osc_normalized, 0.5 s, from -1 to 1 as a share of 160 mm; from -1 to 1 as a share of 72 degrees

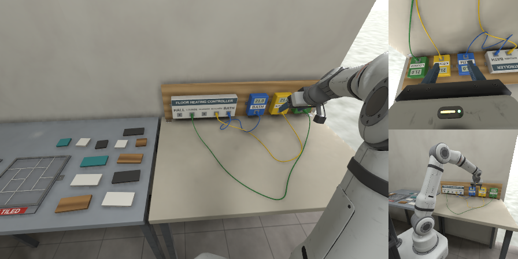R 679 -75 174, 59 18 -79, -31 95 -1, 69. Base. Head 14 40. Camera 6 171 558, 74 19 -64, 24 -97 0

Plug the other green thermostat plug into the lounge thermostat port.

[-0.011, 0.008, 0.006, 0.000, 0.000, 0.000, -0.26, 0.000, 0.000, 0.000, 0.000, 0.000]
